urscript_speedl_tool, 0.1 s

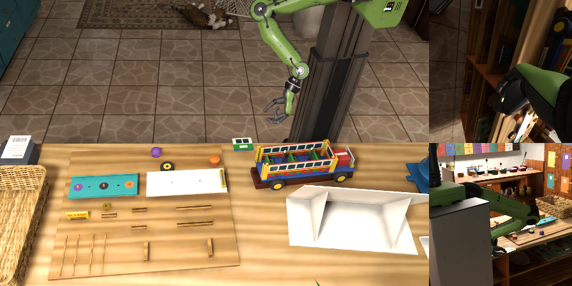R 271 1108 1256, -84 54 -3, 43 63 -65, 24, tips 15 27 124, 24 66 125, 6 66 125, -10 40 66. Base. Camera 1172, 3 72 70, 100 -4 0

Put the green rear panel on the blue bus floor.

speedl(in_tool([0.020, 0.008, 0.057, -0.27, -0.64, -0.97]), a=5)
rq_move(191)
set_thumb([0.000, 0.000, 0.000])
set_index([0.000, 0.000, 0.000])
set_middle([0.000, 0.000, 0.000])
set_ring([0.000, 0.000, 0.000])
set_base([0.000, 0.000, 0.00])
